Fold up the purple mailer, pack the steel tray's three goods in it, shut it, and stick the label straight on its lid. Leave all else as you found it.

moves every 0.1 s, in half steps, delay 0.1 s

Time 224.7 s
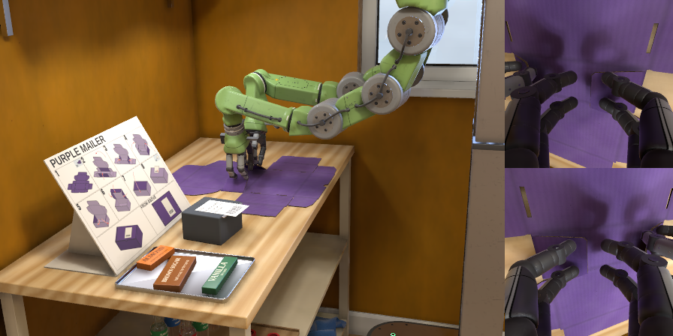C517 R494641739489594469469467411028t519478646i518522647m482522647r482479647e575587738 L485641712511595530469532411028t519522647i518478647m482478647r482522647e546591656

R544436546509500495500 L505436436490500503500
R566450544509500495500 L522450423490500503500
R582466533507500496500e552490500 L540466420492500500500e514502482
R593486520 L558486424
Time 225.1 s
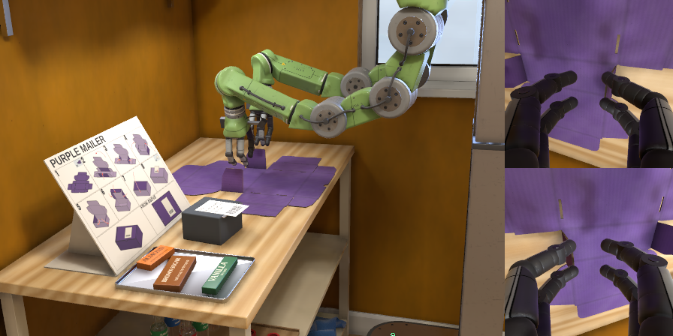C517 R505629748490596475468473409028t519478646i518522647m482522647r482478647e584585739 L488629698508596526469527409028t519522647i518478647m482478647r482522647e551591650

R598502510 L570502429
R601512505 L574512430
R601510505 L573510432
R601510505 L573512432
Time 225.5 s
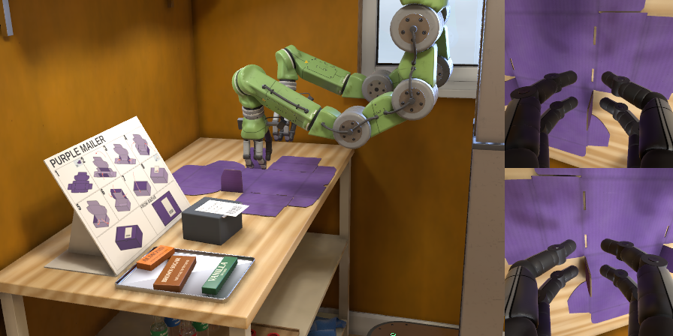C517 R525629751490596476468474409028t519478646i518522647m482522647r482478647e602589735 L502629683508597525469526409028t519522647i518478647m482478647r482523647e567597640

R599510506 L575512432
R599514504 L573514434
R594524503 L570522437
R573550501 L555550452
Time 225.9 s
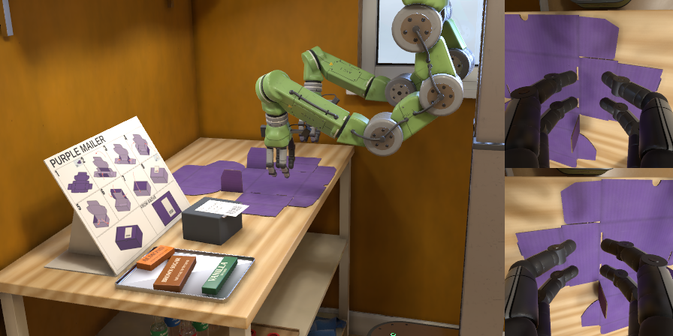C517 R544632752490596476468474409028t519478646i518522647m482522647r482478647e614591730 L516631671508597525469526409028t519522647i518478647m482478647r482523647e580599634

R548574499 L537576469
R524574497 L521574486
R512556497 L511556495
R506532498 L504530499
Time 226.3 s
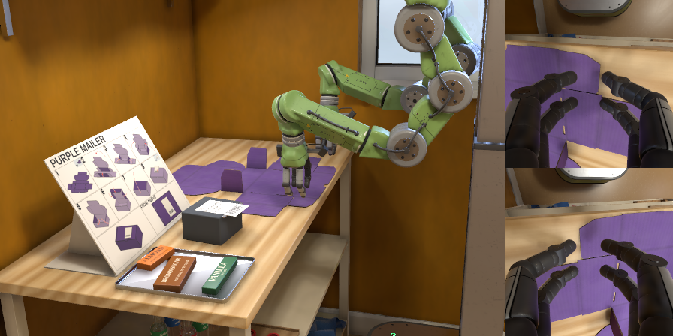C517 R555644752491596475468474409028t519478646i518522647m482522647r482478647e623596725 L525644664509597525468526409028t519522647i518478647m482478647r482523647e591605631

L504510499
L504500499501500502500
hold
hold
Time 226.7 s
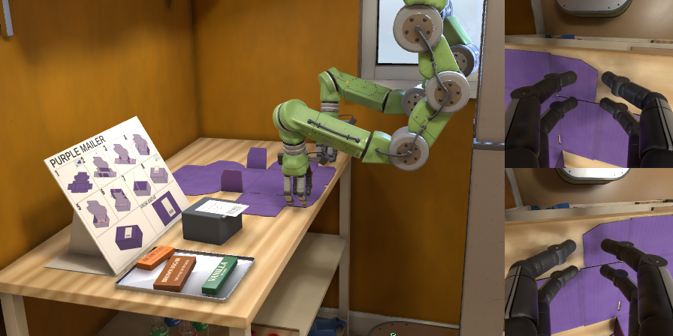C517 R556649752492597475468474409028t519478646i518522647m482522647r482478647e624598725 L526648664509597525468526409028t519522647i518478647m482478647r482523647e593607630

R500508500t500502500i500498500m500497500r500503500 L499508498t500497500i500502500m500503500r500498500
R501516498t500505500i500495500m500494500r500505500 L499516496t500494500i500505500m500506500r500495500
R501518498r500505500 L499518498
R501516496t500501500i500499500m500498500r500502500 L501514502i500504500r500495500
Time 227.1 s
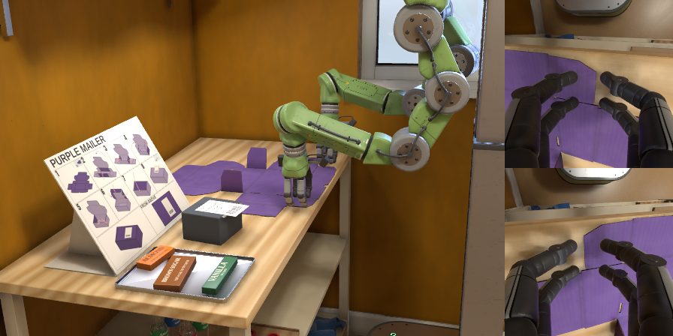C517 R556651752492597475468474409022t519481646i518519647m482518647r482481647e624599725 L525651663509597524468526409021t519518647i518481647m482482647r482520647e593608630

R500510494t500508497i500487495m500487495r500513495 L504510505t500493498i500509497m500510497r500491497
R500504492t500502500i500498500m500499500r500502500 L506504507t500499500i500502500m500501500r500498500
R498502486t500505498i500492497m500491497r500508497 L507502511t500501500
R496500485t500497502i500504502m500505502r500495502 L508500514m500496501
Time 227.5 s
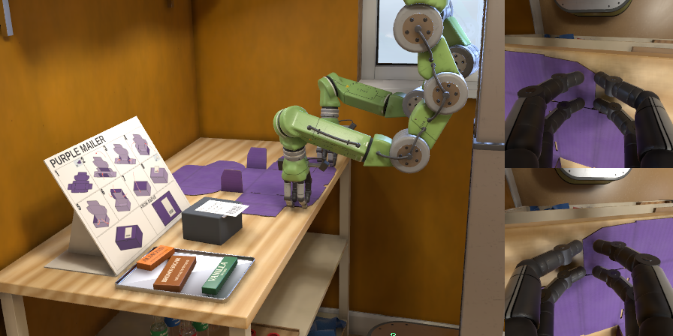C517 R555653751492597475468474409010t519487645i518512645m482511645r482488645e625600724 L526653665509597524468526409011t519513646i518487646m482487646r482514646e593609630

R496500485 L508502514t500502501
R496502487 L508504512i500499500
R499504490r500501501
R500506492 L504506507501502498500r500494499
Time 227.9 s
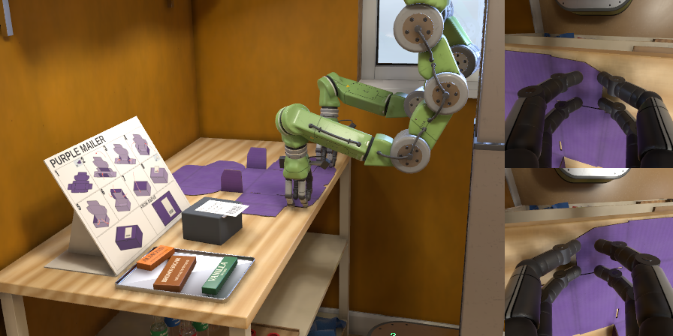C517 R554652749491597477468475409016t519483647i518515646m482515646r482481647e625600724 L526652667508597524468525408017t518518647i518485646m482484647r482521647e593609630

Rt500501500r500504500 Lr500493499
Rr500505499 Lt500498499r500492498
Rr500506499 Lr500491498
R500504492t500502499r500507499 L506504507t500497499r500490498
R497502490r500508499 L507500509r500489498
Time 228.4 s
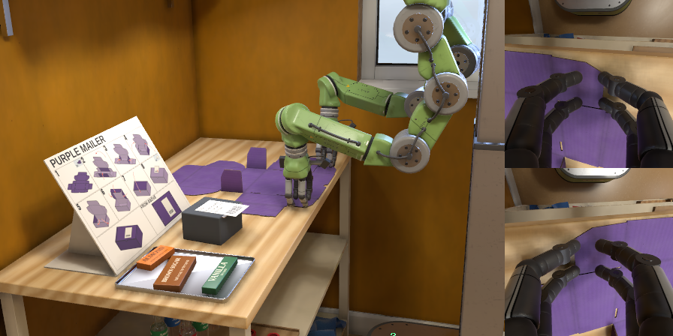C517 R554652748491597477468475409016t519483647i518515646m482515647r482480647e625600724 L526652667508597523468525408017t519518647i518484646m482484647r482521647e593609630

R497498490t500503499r500509498 L507496509t500495498i500505498m500505498r500491497
R500494492t500504499r500511498 L507492509t500490496i500511496m500511496r500485495
R499486490501500498500t500506499r500513497 L505486511498500501500t500486495i500515494m500515494r500480492
R498480486509500495500r500515496 L508480512490500503500t500485495i500512495m500513495r500479492
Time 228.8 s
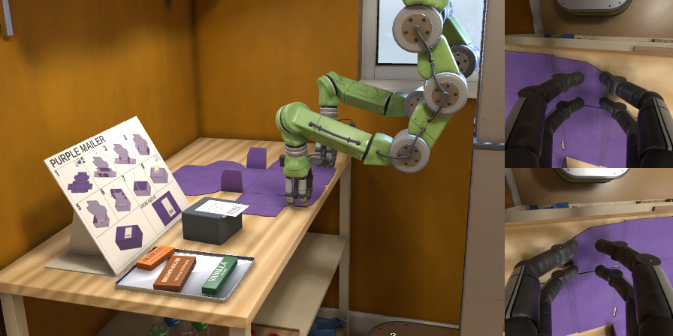C517 R554651748492597477467476409020t519480648i518515646m482515647r482477649e625599724 L526651667508597523468524408011t519518647i518491644m482491644r482521648e593608630

R496476478515498494500t500509497r500517495 L509474516485502504500t500488495i500506497m500507497
R495474474521498492500t500510497r500519494 L512474522479502506500t500492497i500498501m500499501r500487495
R493474469524500489500t500512496r500520493 L514474529474500509500t500496498i500493503m500492503r500492497
R491472474528500488500t499500500r500502499 L510472528470500510500t500505502i500486506m500486505r500505502
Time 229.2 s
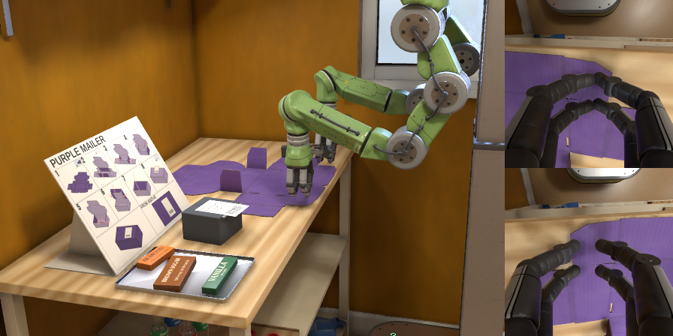C517 R553646745496599489467489406013t519486646i518515646m482515647r482487646e626598724 L527646670504599511467512406000t519511644i518498641m482499641r482511644e591606631

R490474472530500488500t500496501r500493502 L510472528470500510500r500506503
R492476469530500490500r500491503 L512476528470500510500m500492503
R495484481519500495500 L509486518481500507500
hold
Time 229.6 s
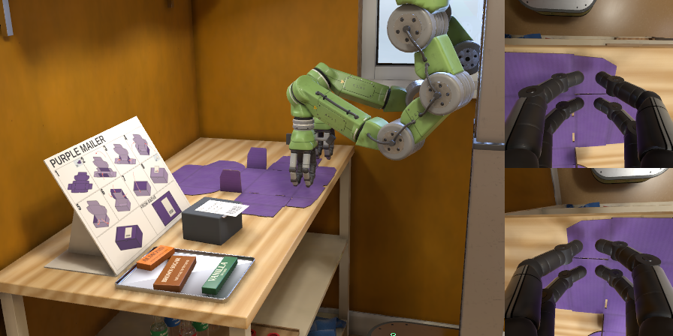C517 R551641739505599514467515407015t518485646i518515646m482515647r482486646e623594723 L529640676496599485467485407014t519515646i518485646m482485646r482515646e588600636

hold
Rr500499500
R501500498 Le505488495
L502498499
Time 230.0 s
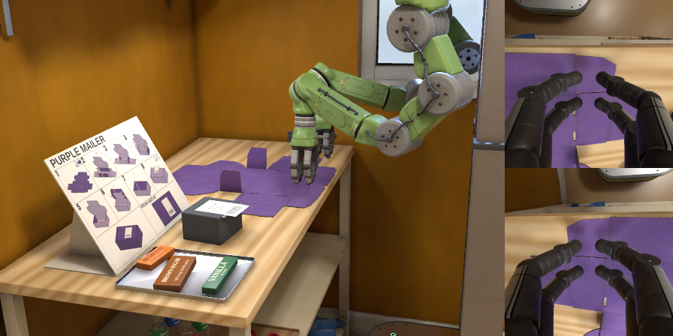C517 R551640739505599515467516407015t518485646i518515646m482515647r482485646e623594723 L529640676495599485467484407015t519515646i518485647m482485647r482515647e588600636

hold
Re498506501
Re496514501 Le501492498
R507500509490500503500 L497500488510500497500
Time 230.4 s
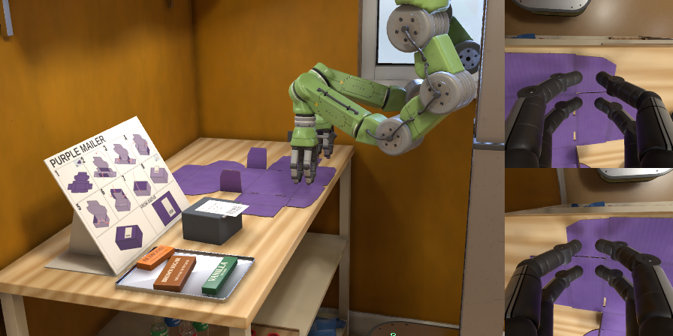C517 R551641739505599514467515407015t518485646i518515646m482515647r482484646e623596723 L529640676495599485467484407015t519515646i518485647m482485647r482515647e588598636

R510502522475502509500 L490502472525502491500e515502479
R515508533462502514500 L481508455539502485500
R520510542453502519500 L476512444547502483500
R521524546459502516500 L476526444542502486500
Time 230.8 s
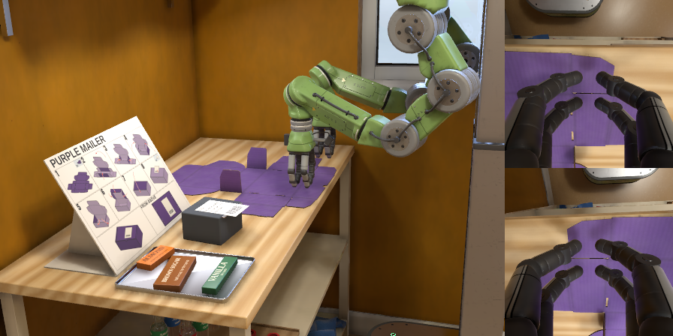C517 R553641743500600498466498406015t518485646i518515646m482515647r482484646e625598724 L527641671502600502466502406015t519515646i518485647m482484647r482516647e590600632

R518546543474502509500 L481544453526502491500
R511550526489500505500 L488550472512500497500
R504540507497500503500 L498540492504500499500
R500524494 L504524505
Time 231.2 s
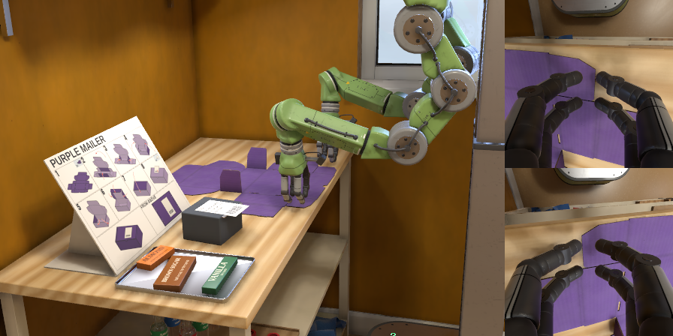C517 R556651751491597475467474409015t518485646i518515646m482515647r482484646e625602724 L523650662509597524466526410015t519515646i518485647m482484647r482516647e591605631

R499510488 L507510511
R498502486 L508500512
R496500485 L508500512
R496500485 L506500513
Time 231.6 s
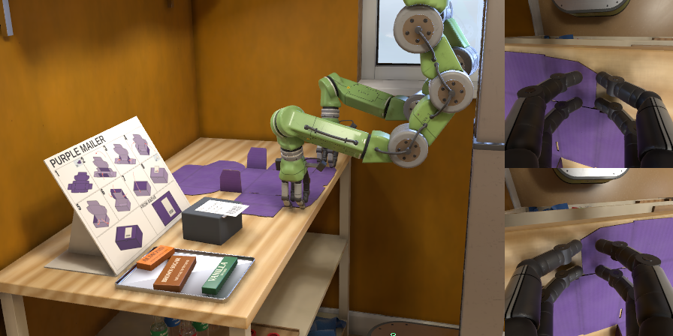C517 R555653749491597476466474410015t518485646i518515646m482515647r482484646e626603724 L524652665509597524466526410015t519515646i518485647m482484647r482516647e592605631

R496500487 L505500511
R497498488 L507498509
R497492490r500505499 L506492507r500495499
R497484490501500498500r500506499 L504484507498500501500t500498500r500493499
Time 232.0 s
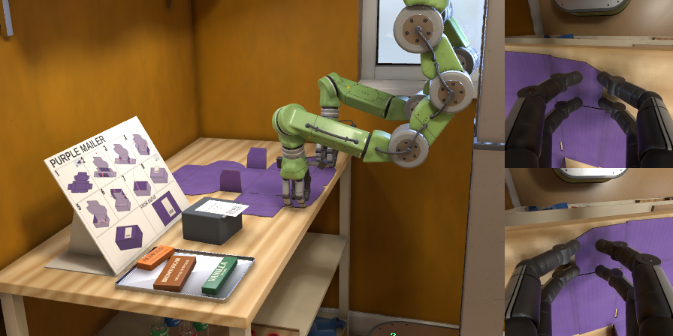C517 R554652747491597476466475409018t519482647i518515646m482515647r482479647e626603724 L525652666509597523466525409017t519518647i518485647m482484647r482521648e592605631

R497478490507500496500r500508498 L505478509492500502500r500492498
R498476486513500494500t500504499r500510498 L508476512487500506500t500496499r500490497
R497476482517500493500t500505499r500511497 L508476514483500507500t500495499r500489497
R497478480519498493500r500512497 L509478516481500507500t500494498r500488496
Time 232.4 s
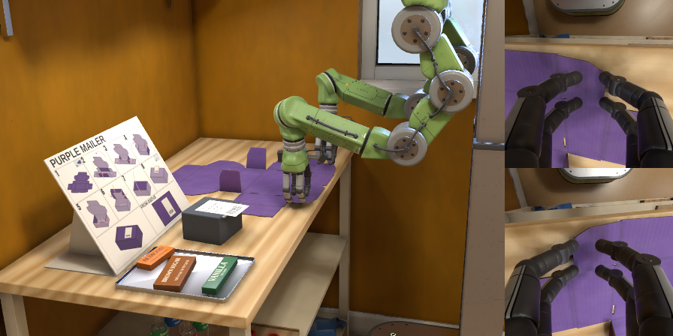C517 R554648746494599484465483408019t519481648i518515646m482515647r482478648e626601724 L525647667505599516466516408018t519519648i518485647m482484647r482522648e592603631

R494480479519498493500t500506498r500513496 L510480520479500506500r500487496
R493480475521500492500t500506498r500514496 L512480522479502506500t500494498r500486496
R492480471520500490500t500506498r500515495 L513480525479502508500t500493498r500485496
R492484469520500490500t500507498r500516495 L514484527479500508500r500485495
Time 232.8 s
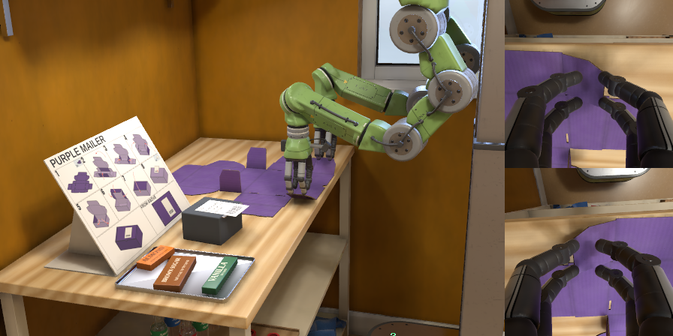C517 R553643743499600499465499406018t519482647i518515646m482515647r482479648e625599724 L526643670500600501465501406017t519518647i518485647m482484647r482521648e590601632

R492488469520500490500r500516495 L514486529479500508500t500494498r500484495
R493492473515500494500r500516495 L513492523485500504500t500494498
Rr500516494 Lr500484494
Rt500505498r500516494
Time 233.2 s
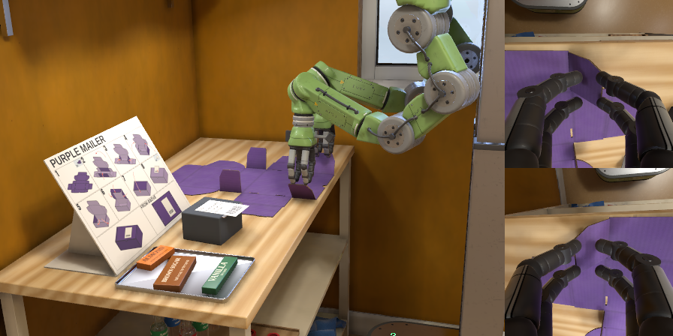C517 R551639739505599515465516408015t519485647i518515646m482515647r482482647e622596723 L528639674494599485466484407014t519515646i518485647m482484647r482518647e588597635

Rr500516494 Lr500485495
Rt500503499 Lt500498499
Rr500516495
Rt500501500i500501500m500501500r500515495 Lt500500499
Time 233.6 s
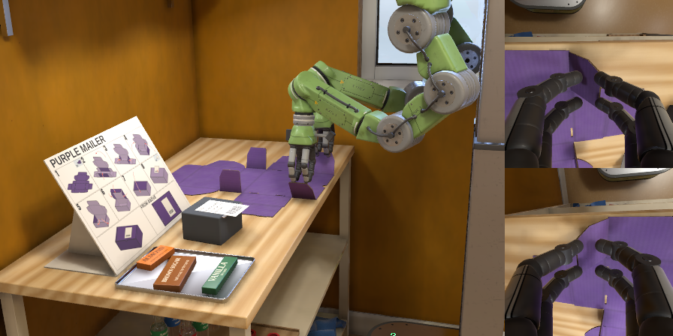C517 R551639739505599516465517408013t519487646i518515646m482515647r482483646e622596723 L528639675493599485466483407012t519513646i518485647m482484647r482516646e588597636

R506506507484500502500t500494500i500507500m500507500r500509496 L500506492514502492500t500506500i500494500m500494500r500492496
R513500523465498510500t500492500r500508496 L493500475533502485500t499508500r500494496
R516506537457498516500t500493501m500505500r500505497 L487504460543500482500t500508501r500495497
R519516545459500517500t500496501r500498500e513506501 L483516453541500484500t500504501i500497500r500503500
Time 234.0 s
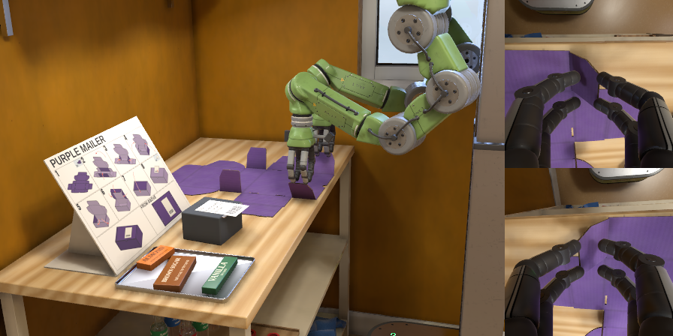C517 R552639742501600500465500406025t519480646i518521646m482521647r482490643e625597724 L527639672500600500465500406023t518519645i518480647m482480647r482511643e590600632

R520530542462500514500r500490503 L485530454538500486500m500499500r500509503
R518542536464500514500r500489503e501504502 L487542462536500486500r500510504e502514493
R511544524474500511500 L492546477526500491500
R502542508489502505500r500496501 L498544492512500497500r500504501
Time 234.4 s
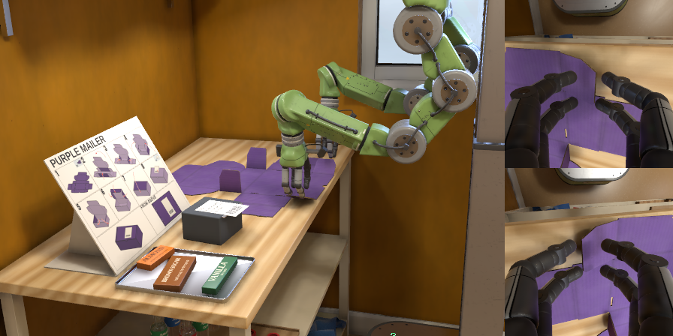C517 R555646750490595472467470411028t519478647i518522646m482522647r482481646e625598725 L524646663511595528467530411028t518522646i518478647m482478647r482519646e591603631

R497530490498500501500r500498501 L506530507502500499500
R496514478e505518496 L511512518e504502499
R494500472 L513500525
R491492467 L515494531
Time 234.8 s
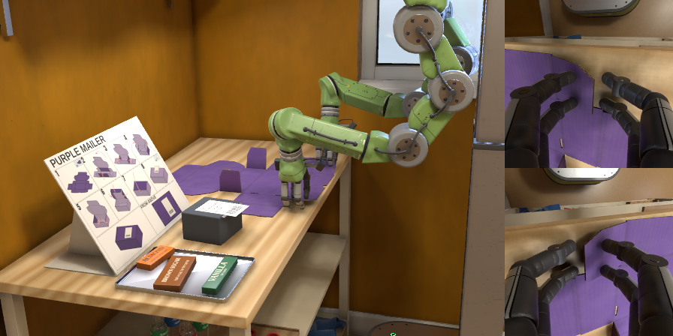C517 R554652747489595469467467411028t519478647i518522646m482522647r482478647e625602724 L525652666512595530467532411028t518522646i518478647m482478647r482522647e592605630

R490484470 L512484530
R491474475 L511472524
R491466475 L510464522
R491462474 L511462526
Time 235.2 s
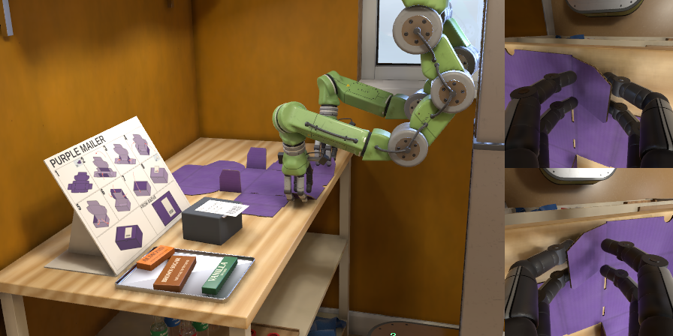C517 R552648742489595470467468411029t519478647i518522646m482522647r482478647e626601724 L527648671511595530467532411028t518522646i518478647m482478647r482522647e592604631

R490464465 L515464531
R487470460 L519470538
R483480455t500501500 L519480545
R483488453 L519490547
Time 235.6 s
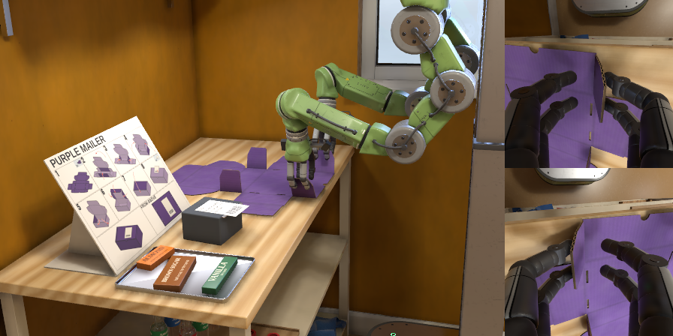C517 R549641733489595470467468411029t519477647i518522646m482522647r482477647e625600724 L530640680511595530467532411029t518522647i518478647m482478647r482523647e590603632

R482500451 L519500547r500499500
R483512453r500502499 L521512546
R486524458 L517522541
R490532465 L515530533r500498500
